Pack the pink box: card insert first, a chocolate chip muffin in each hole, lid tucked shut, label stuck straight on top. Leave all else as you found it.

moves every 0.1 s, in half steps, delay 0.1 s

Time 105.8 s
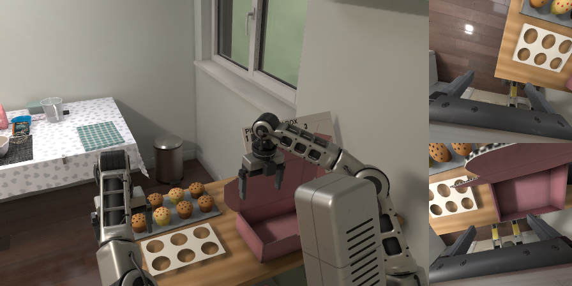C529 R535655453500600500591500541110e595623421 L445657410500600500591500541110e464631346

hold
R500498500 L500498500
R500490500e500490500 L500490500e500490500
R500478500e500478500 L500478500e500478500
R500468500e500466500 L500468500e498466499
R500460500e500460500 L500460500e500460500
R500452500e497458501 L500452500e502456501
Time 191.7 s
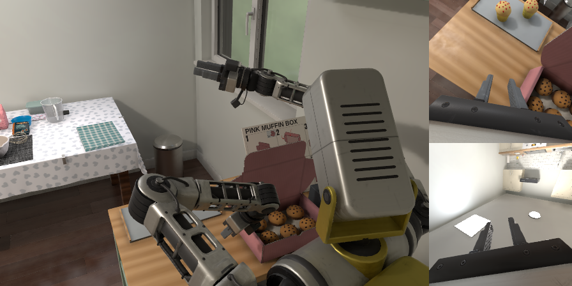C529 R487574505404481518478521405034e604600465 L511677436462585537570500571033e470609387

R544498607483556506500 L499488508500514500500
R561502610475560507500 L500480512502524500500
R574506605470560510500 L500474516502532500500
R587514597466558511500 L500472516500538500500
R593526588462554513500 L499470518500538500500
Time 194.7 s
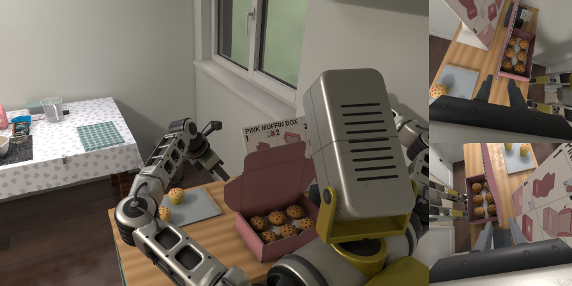C529 R593644506448582477458498591034e652621458 L508647465552582525544500410033e462618382

R504502499 L498500502
hold
hold
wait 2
R502502502
hold
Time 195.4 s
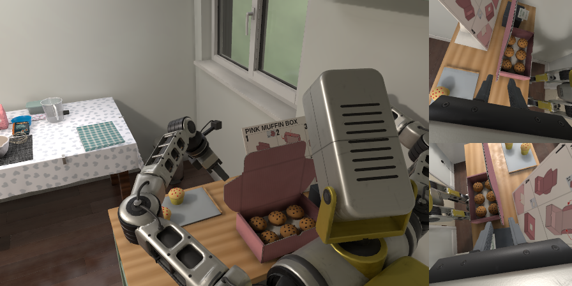C529 R594645506448582477458500591034e653621457 L508647465552582524541500409033e464619384

hold
hold
R496516497 L504514503
R495536495500500500497 L508532503500500500497e498512500
R491564493 L513558506e499522504
R487582490500502502493 L517576508502500500494e499530504
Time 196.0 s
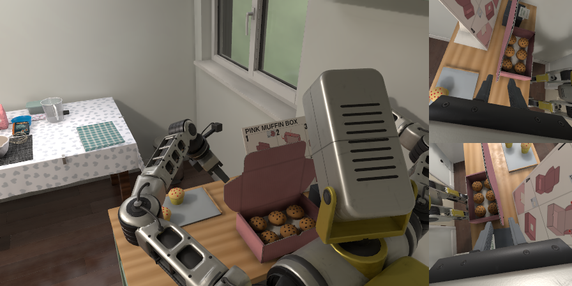C529 R593647505448582477458499591034e654622456 L508649466552582524541500409033e464620384

R480584487 L524580513
R476574487500500500495e507510493 L528568514500500500496
R475556488 L525548512
R479538491 L519532509
R487520494 L510518503
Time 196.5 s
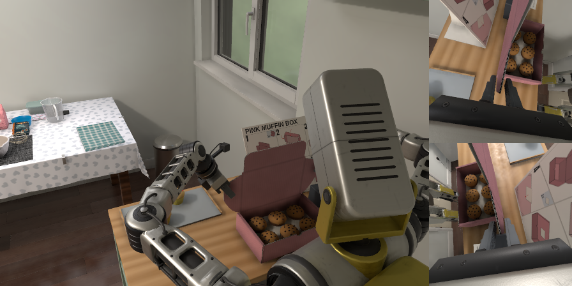C529 R588668502448582477459499591020e656626455 L515668469552582524541501409020e465628387

hold
L500500500
R500498500500500500480 L500498500500500500480
hold
hold
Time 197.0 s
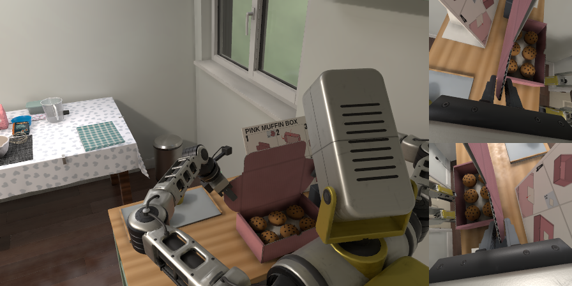C529 R586670502448582477459499591006e656627455 L516670469552582524541501409016e466629387

L500500500
R502500498500502500500 L500500500500498500500
R503500496500512500500 L503500496500488500500
R503500494500522500500 L505500495500476500500
R501500490500530500500 L505500493500468500500
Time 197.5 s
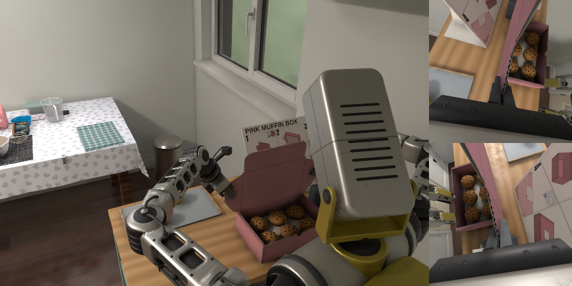C529 R587670501446582480464499593002e657627454 L516670469550582527547501412002e465629387

R501500490500536500500 L505500493500466500500
R501500490500538500500 L507500491500464500500
R499500490500538500500 L507500491500462500500
R500500488500538500500 L509500493498462500500
R500498488500538500500 L509500493498462500500e501464496
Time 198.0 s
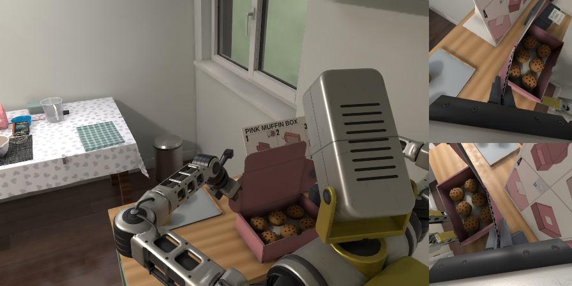C529 R587671499442582499497499600002e666628446 L518670467539581543573501431002e460625381

R497498490500536500500 L509500493498462500500
R497498490500536500500 L509500493498462500500
R497500490500538500500 L511500495498462500500
R497500490500538500500 L511500495498464500500
R495500489500536500500 L511500495498464500500
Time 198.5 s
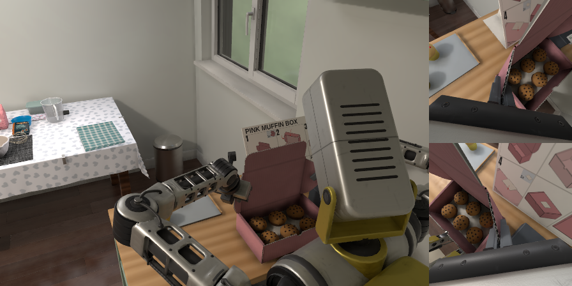C529 R587670496445582517528499596002e671629439 L520670465524581553591501458002e461617381

R495500491498536500500 L510500497498462500500
R495500491500538500500 L510500499500462500500
R493500491500538500500 L512500500500462500500e529482524
R493500491500536500500 L512500500500462500500e531482525
R493500491498536500500 L512500500498462500500
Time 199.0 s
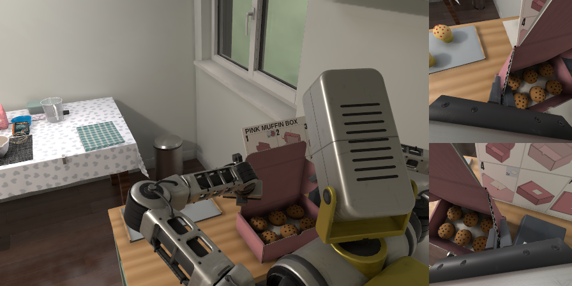C529 R585671493455581536562499578002e673629436 L523670465503581559600500494002e467612385

R491500491498536500500 L510500499498462500500
R491500493500536500500 L510500501500464500500
R491500493500538500500 L510500503500464500500
R491500495500538500500 L512500504500462500500
R489500494500536500500 L510500503500462500500
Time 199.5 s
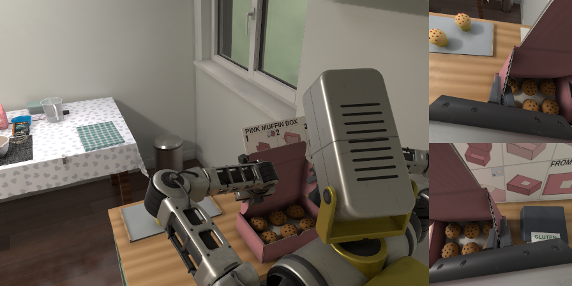C529 R583671491470581550585500552002e669628441 L526670465483581556596500529002e476610393

R490500497500536500500 L510500503500464500500e545494524
R490500497500532500500 L510500503500468500500
R492500497500526500500 L508500503500474500500
R498500500500504500500 L502500500500496500500
R504500501500482500500 L496500497498518500500
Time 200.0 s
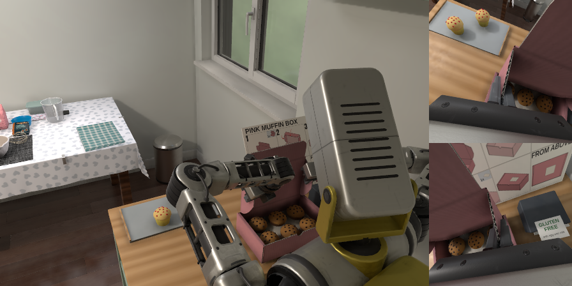C529 R581671490484581556596500528002e662628450 L528670466469581549584500554002e487610399

R508500503500468500500 L492500497500532500500
R510500503500464500500 L490500497500536500500
R509500505500462500500 L490500497500538500500
R509500505500464500500 L490500497500538500500e459498472
R509500505500464500500 L490500499500538500500
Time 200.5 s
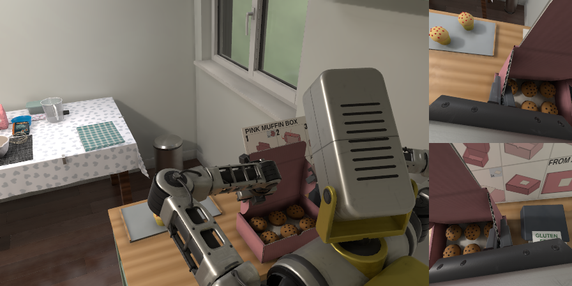C529 R583670492468581548583500555002e668628442 L525670465485581556596500526002e478610394

R509500505500462500500 L490500499500538500500
R507500507500462500500 L490500499500536500500
R507500507500464500500 L490500501500536500500
R505500507500466500500 L490500501500534500500
R505500507502470500510e502508498 L492500501500528500500e486504488
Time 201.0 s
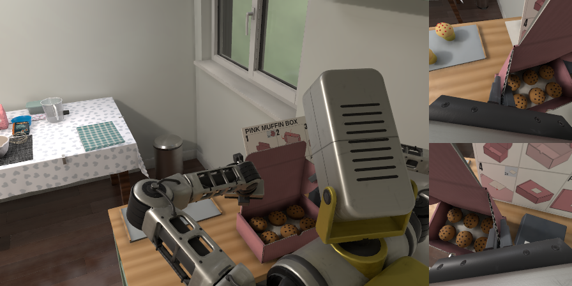C529 R586670493453582534560500580002e672628437 L523670465505581558600500492002e468612386

R503500505502480500509 L496500499500516500500
R503500505500488500509 L498500500
R504502503500490498500
R502500502500492500500
R500500500500496500500
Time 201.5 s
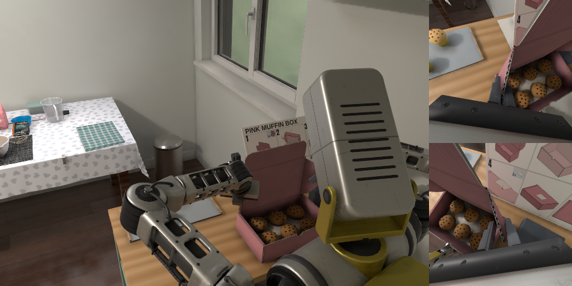C529 R586670494449581527546499589022e672629437 L522670465510581557598500481002e465612384

R500500500
hold
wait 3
R511486495
R521468491
R534442485502498500500
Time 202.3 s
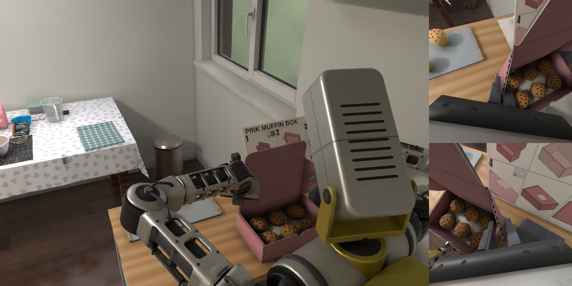C529 R587669494448582526545500589022e673629436 L522670465510581557598500481002e465612384

R540424485500496498493
R525420510497490494500
R500422542495484489495
R479426564492478485500
R468430568492476483497
